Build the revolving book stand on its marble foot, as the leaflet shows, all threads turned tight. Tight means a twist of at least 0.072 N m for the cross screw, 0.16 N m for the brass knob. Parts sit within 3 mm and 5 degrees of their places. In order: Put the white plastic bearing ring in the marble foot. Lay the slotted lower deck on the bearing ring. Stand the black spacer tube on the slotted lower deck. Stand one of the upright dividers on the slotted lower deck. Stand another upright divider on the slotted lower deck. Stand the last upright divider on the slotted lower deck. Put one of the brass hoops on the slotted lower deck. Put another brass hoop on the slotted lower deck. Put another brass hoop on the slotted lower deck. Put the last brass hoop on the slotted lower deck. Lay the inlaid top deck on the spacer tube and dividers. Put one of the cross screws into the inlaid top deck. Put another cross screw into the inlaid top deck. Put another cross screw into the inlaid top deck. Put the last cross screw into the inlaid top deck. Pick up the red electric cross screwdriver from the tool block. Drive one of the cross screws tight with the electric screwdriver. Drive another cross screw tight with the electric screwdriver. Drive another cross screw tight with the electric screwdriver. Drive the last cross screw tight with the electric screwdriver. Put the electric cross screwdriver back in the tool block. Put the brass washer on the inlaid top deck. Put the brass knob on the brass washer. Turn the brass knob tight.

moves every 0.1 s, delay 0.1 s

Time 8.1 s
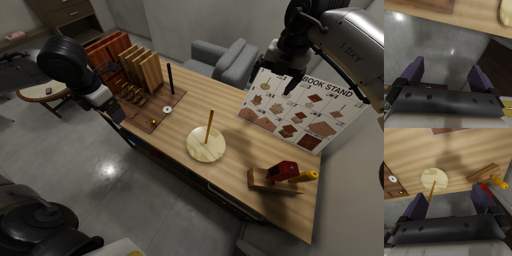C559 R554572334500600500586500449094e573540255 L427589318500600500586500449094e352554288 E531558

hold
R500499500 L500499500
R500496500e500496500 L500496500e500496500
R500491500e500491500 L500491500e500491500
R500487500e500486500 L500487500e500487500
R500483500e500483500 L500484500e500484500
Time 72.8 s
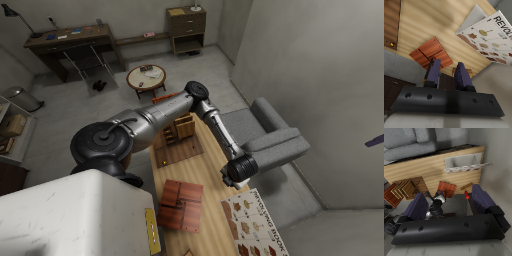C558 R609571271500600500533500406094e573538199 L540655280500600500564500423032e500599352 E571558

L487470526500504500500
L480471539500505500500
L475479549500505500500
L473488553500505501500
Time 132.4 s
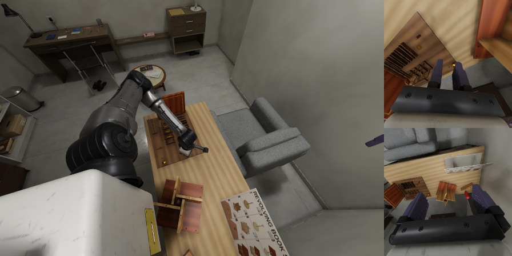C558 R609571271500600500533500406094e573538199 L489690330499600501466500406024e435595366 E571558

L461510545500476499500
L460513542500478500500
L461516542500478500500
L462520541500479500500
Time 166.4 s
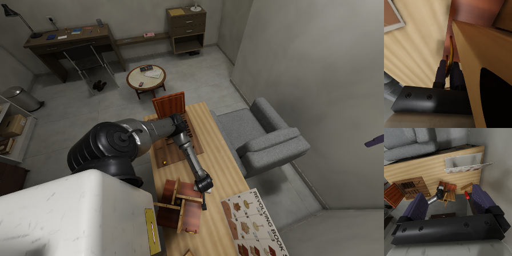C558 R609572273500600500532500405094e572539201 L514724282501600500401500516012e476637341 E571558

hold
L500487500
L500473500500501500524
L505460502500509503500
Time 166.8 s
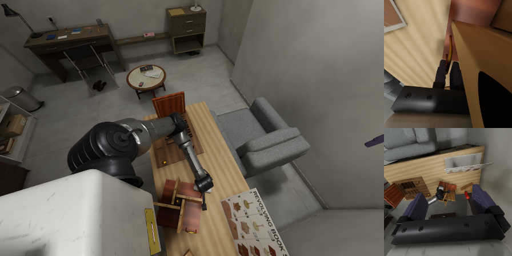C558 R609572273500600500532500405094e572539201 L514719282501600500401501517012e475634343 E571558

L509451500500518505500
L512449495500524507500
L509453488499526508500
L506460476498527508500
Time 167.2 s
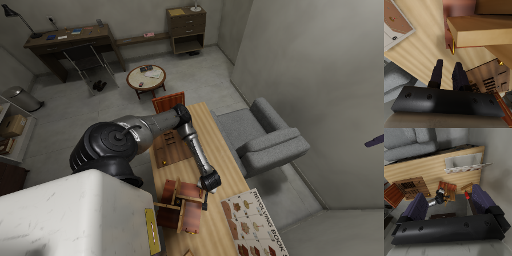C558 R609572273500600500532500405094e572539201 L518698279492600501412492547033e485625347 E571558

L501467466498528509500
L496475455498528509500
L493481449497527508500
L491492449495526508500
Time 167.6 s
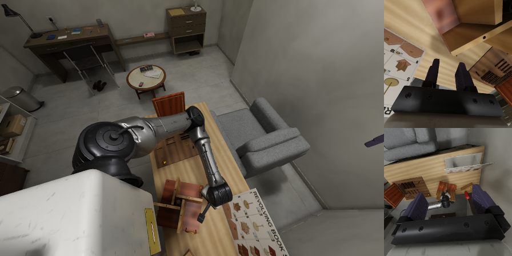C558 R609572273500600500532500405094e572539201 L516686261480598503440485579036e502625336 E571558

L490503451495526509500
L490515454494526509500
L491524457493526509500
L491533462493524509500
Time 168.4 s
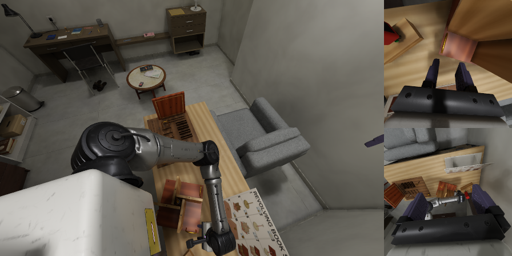C558 R609572273500600500532500405094e572539201 L508708230460591506509497600036e512638302 E571558

L493518496496507503500
L497509500498503501500
L499503500
hold
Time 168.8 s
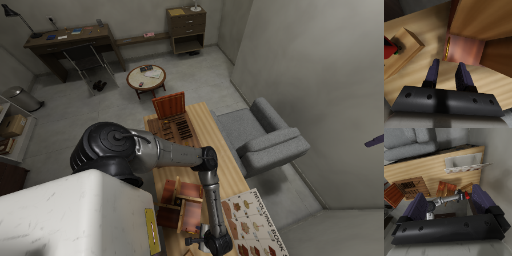C558 R609572273500600500532500405094e572539201 L507713229458590506516501599036e511640300 E571558

hold
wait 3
L496507501
L492515502501500500500
L490520502
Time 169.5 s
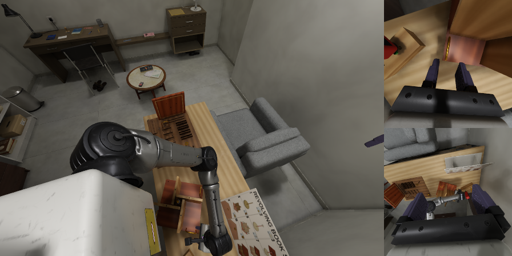C558 R609572273500600500532500405094e572539201 L505715229458591506515500599036e509641299 E571558

L491520501
L492517502
L493513502
L496507501
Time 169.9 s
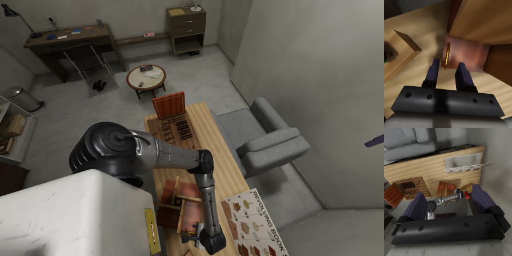C558 R609572273500600500532500405094e572539201 L502723230458590507515500599036e506644298 E571558

hold
hold
L501500500500501499497
hold
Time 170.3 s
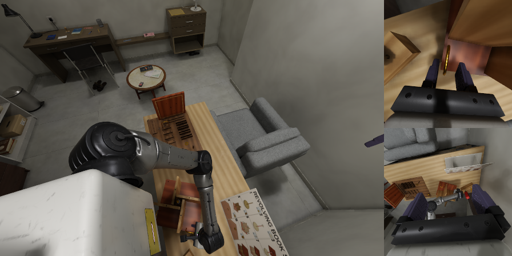C558 R609572273500600500532500405094e572539201 L501724230458591507516500599036e506644298 E571558

L500500499500500500500
L500500500500499500497
L500500500
L500500500500500500497
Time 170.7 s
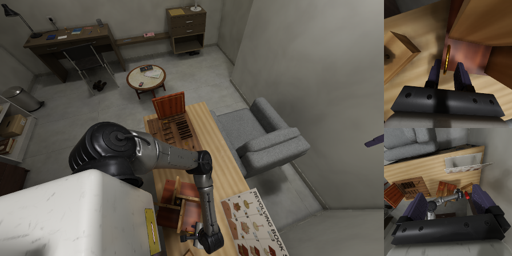C558 R609572273500600500532500405094e572539201 L501724230459591507515500599030e506644298 E571558

hold
L500500500500500500497
hold
L500500500500500500497
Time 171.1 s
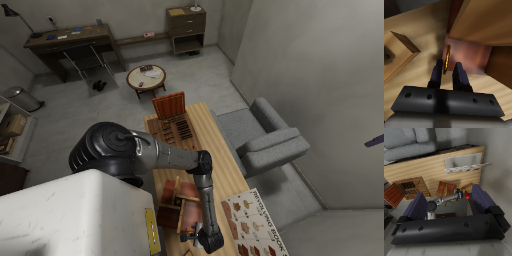C558 R609572273500600500532500405094e572539201 L501724230459591507516500599024e506644298 E571558

hold
L500500500500500500497
hold
L500500500500500500497
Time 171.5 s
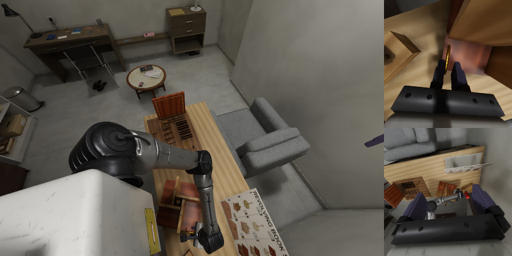C558 R609572273500600500532500405094e572539201 L501724230459591507516500599018e506644298 E571558

hold
L500500500500500500497
hold
L500500500500500500497
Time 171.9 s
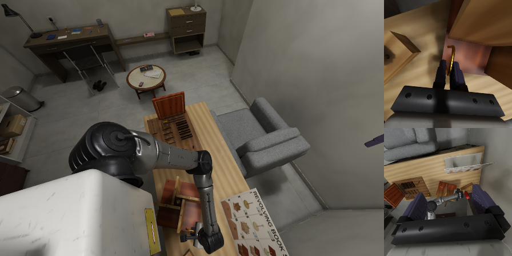C558 R609572273500600500532500405094e572539201 L501724230459591507516500599012e506644298 E571558

hold
L500500500500500500497
hold
hold
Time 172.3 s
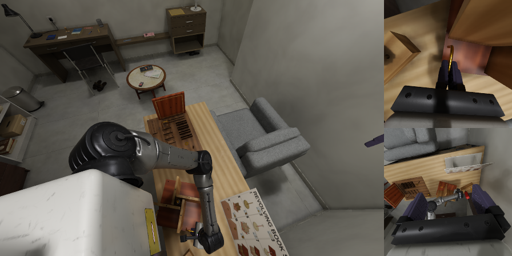C558 R609572273500600500532500405094e572539201 L501724230459591507516500599005e506644297 E571558

hold
hold
L500500500500500500510
L500500500500500500507
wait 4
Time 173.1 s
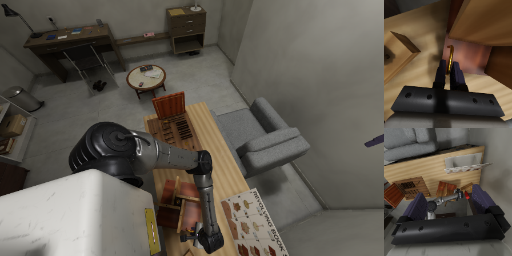C558 R609572273500600500532500405094e572539201 L501724230459591507516500599012e506644297 E571558

L500500500500500500515
hold
hold
hold
hold
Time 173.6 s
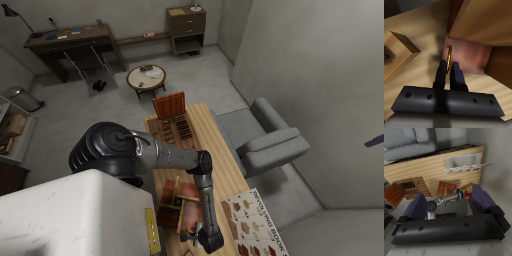C558 R609572273500600500532500405094e572539201 L501724230459591507516500599021e506644297 E571558

hold
hold
hold
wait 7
L500500500500501501497
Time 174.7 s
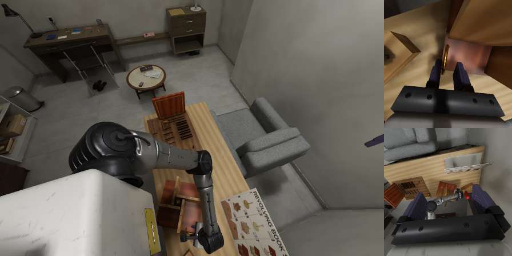C558 R609572273500600500532500405094e572539201 L501724230459591507516500599027e506644297 E571558

hold
L500500500500500500500
hold
L500500500500500500497
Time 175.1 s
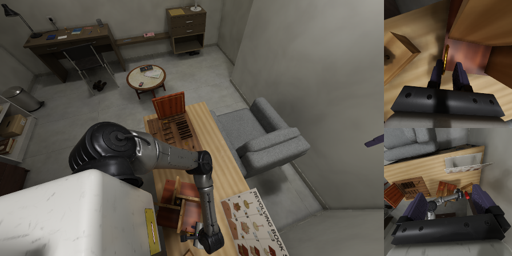C558 R609572273500600500532500405094e572539201 L501724230458590507516500599024e506644297 E571558

hold
L500500500500500500497
hold
L500500500500500500497
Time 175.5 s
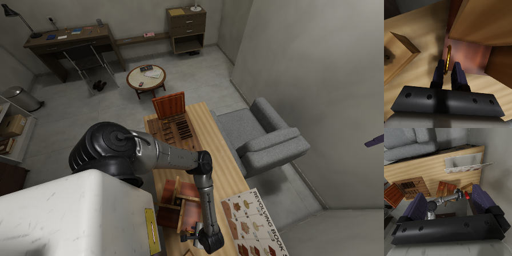C558 R609572273500600500532500405094e572539201 L501724230458590507516500599018e506644297 E571558

hold
L500500500500500500497
hold
L500500500500500500497
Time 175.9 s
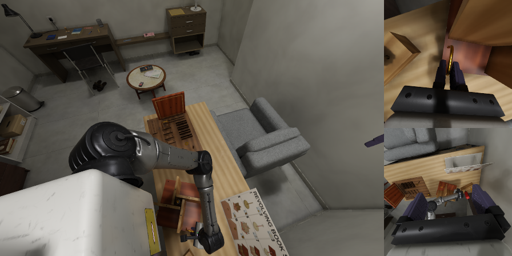C558 R609572273500600500532500405094e572539201 L501724230458590507516500599012e506644297 E571558

hold
L500500500500500500497
hold
hold
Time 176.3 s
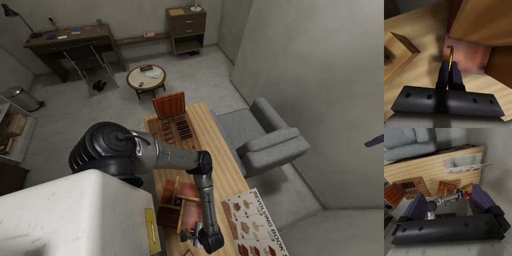C558 R609572273500600500532500405094e572539201 L501724230458590507516500599006e506644297 E571558

hold
hold
hold
L500500500500500500510
L500500500500500500506
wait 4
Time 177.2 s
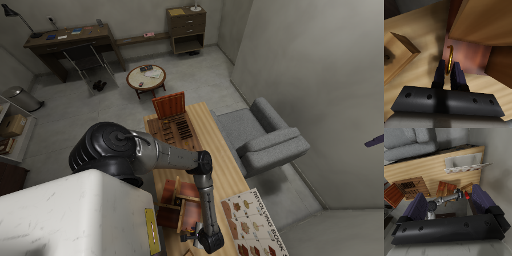C558 R609572273500600500532500405094e572539201 L501724230458590507516500599012e506644297 E571558

L500500500500500500516
hold
hold
hold
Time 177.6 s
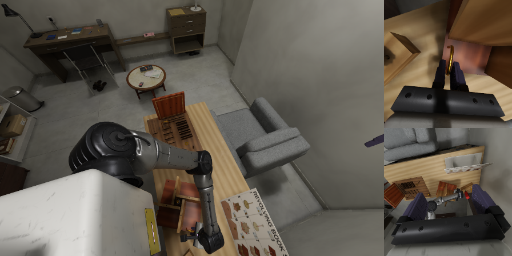C558 R609572273500600500532500405094e572539201 L501724230458590507516500599023e506644297 E571558

hold
hold
hold
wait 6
L500499500499499499497
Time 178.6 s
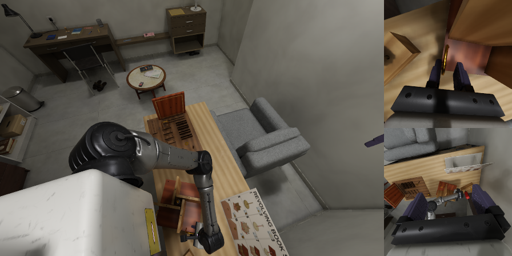C558 R609572273500600500532500405094e572539201 L501724230458590507516500599028e506644297 E571558

hold
L500500500500500500500
hold
L500500500
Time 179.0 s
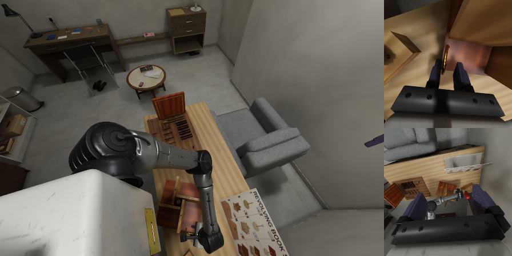C558 R609572273500600500532500405094e572539201 L501724230458591506516500599025e506644298 E571558

L500500501500500500497
hold
L500500500500500500497
hold
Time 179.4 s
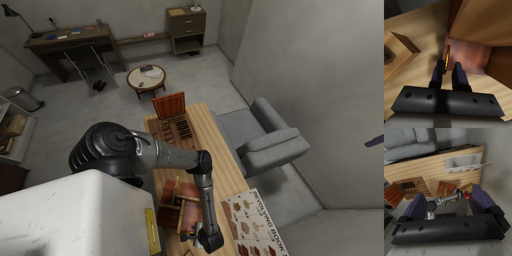C558 R609572273500600500532500405094e572539201 L501724230458591506516500599019e506644298 E571558

L500500500500500500497
hold
L500500500500500500497
hold
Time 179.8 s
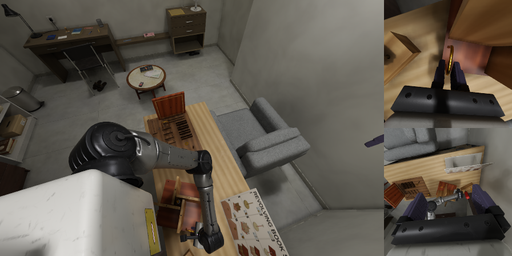C558 R609572273500600500532500405094e572539201 L501724230458591506516500599013e506644298 E571558

L500500500500500500497
hold
L500500500500500500497
hold
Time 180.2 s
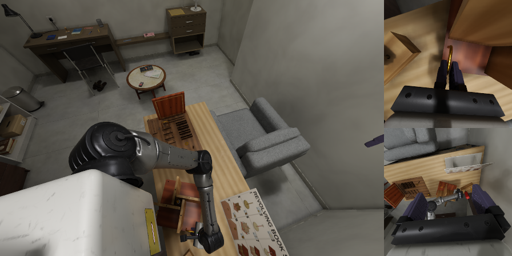C558 R609572273500600500532500405094e572539201 L501724230458591506516500599005e506644298 E571558

hold
hold
hold
L500500500500500500510
L500500500500500500506
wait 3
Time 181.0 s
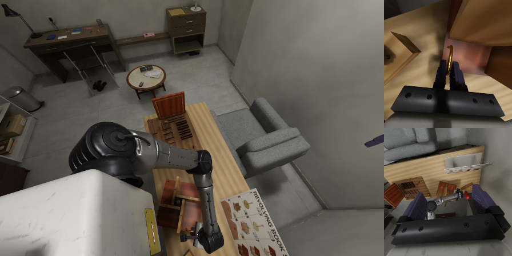C558 R609572273500600500532500405094e572539201 L501724230458591506516500599012e506644298 E571558

hold
L500500500500500500516
hold
hold
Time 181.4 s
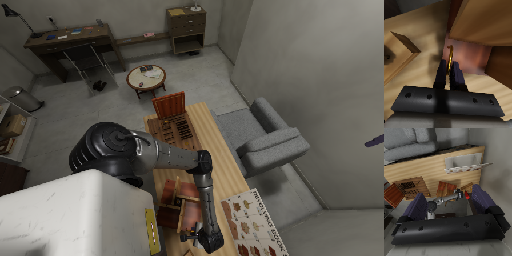C558 R609572273500600500532500405094e572539201 L501724230458591506516500599012e506644298 E571558

hold
hold
hold
hold
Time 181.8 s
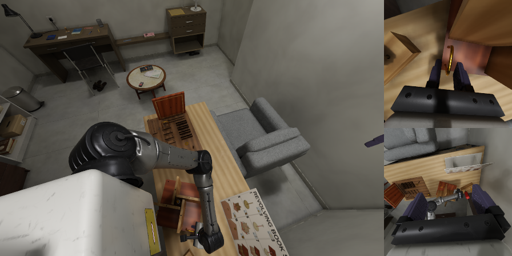C558 R609572273500600500532500405094e572539201 L501724230458591506516500599028e506644298 E571558

hold
hold
hold
hold
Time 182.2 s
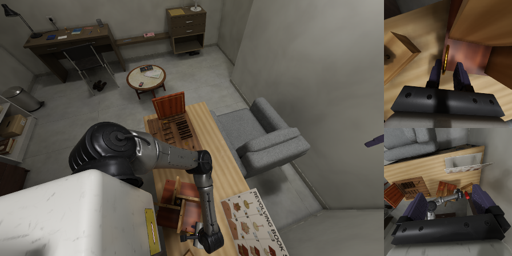C558 R609572273500600500532500405094e572539201 L501724230458591506516500599028e506644298 E571558

hold
hold
L500501500500500500497
hold
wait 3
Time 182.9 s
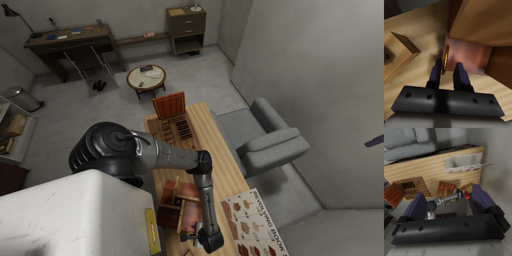C558 R609572273500600500532500405094e572539201 L501724230458591506516500599025e505644298 E571558

L500500500500500500497
hold
L500500500500500500497
hold
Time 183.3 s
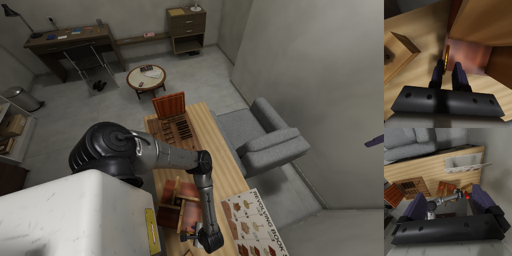C558 R609572273500600500532500405094e572539201 L501724230458591506516500599019e505644298 E571558

L500500500500500500497
hold
L500500500500500500497
hold
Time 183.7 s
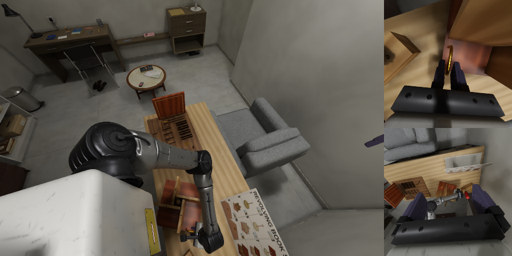C558 R609572273500600500532500405094e572539201 L501724230458591506516500599013e505644298 E571558

L500500500500500500497
hold
L501500500500500500497
hold
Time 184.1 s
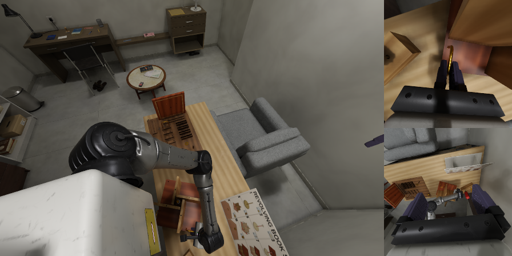C558 R609572273500600500532500405094e572539201 L501724230458591506516500599006e505644298 E571558

hold
hold
hold
L500500500500500500510
L500500500500500500506
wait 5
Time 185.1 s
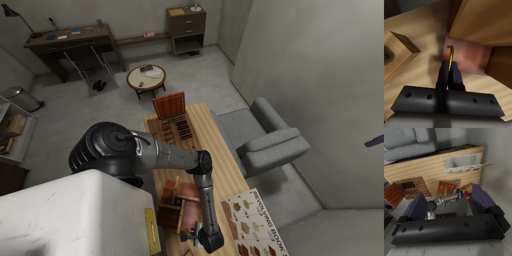C558 R609572273500600500532500405094e572539201 L501724230458591506516500599012e506644298 E571558

hold
L500500500500500500516
hold
hold
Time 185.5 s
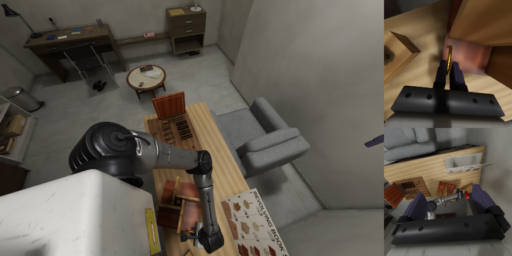C558 R609572273500600500532500405094e572539201 L501724230458591506516500599012e505644298 E571558

hold
hold
hold
hold
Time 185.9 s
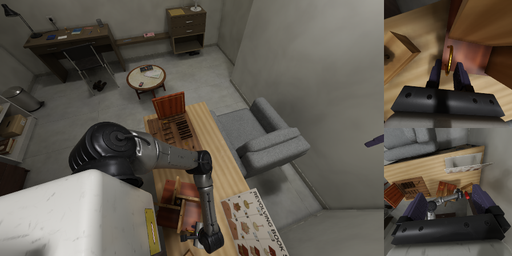C558 R609572273500600500532500405094e572539201 L501724230458591506516500599028e505644298 E571558

hold
hold
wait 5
L505488498
L510476498500499500508
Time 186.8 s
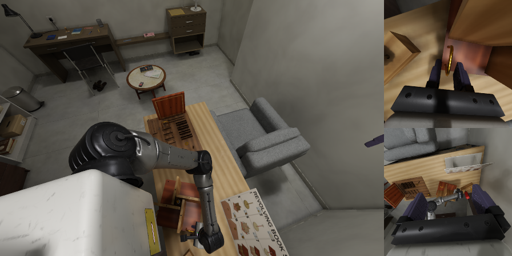C558 R609572273500600500532500405094e572539201 L502722230458591506516500599028e506643298 E571558

L514469500501496499500e514487510
L512465503501492498500
L511457513501485497500
L509451526502479496500
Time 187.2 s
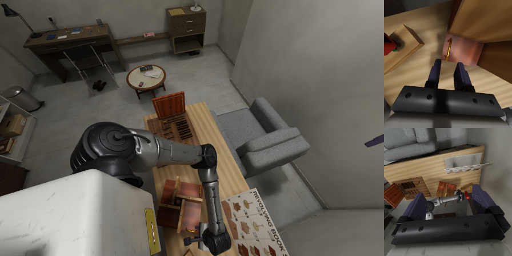C558 R609571271500600500533500406094e573538199 L508706229461592502502499600036e511637304 E571558

L507450537502475495500
L506454541501473495500
L505462547500471497500
L506472553500470498500
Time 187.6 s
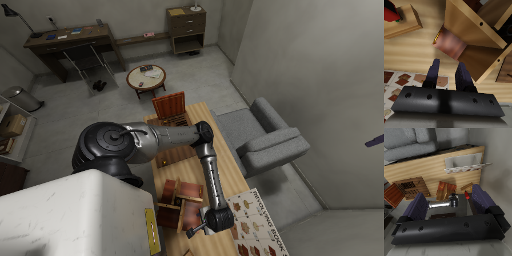C558 R609571271500600500533500406094e573538199 L511686247469595489463499593036e504627329 E571558

L506487558499470498500
L506501560499470499500
L505515558498470500500
L505525551497470501500
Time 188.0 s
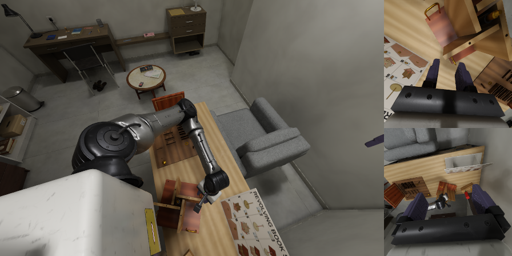C558 R609571271500600500533500406094e573538199 L513685271479595476426501568036e483619350 E571558

L504535542496470501500
L503540532496471502500
L502542519496475502500
L501540509496479502500
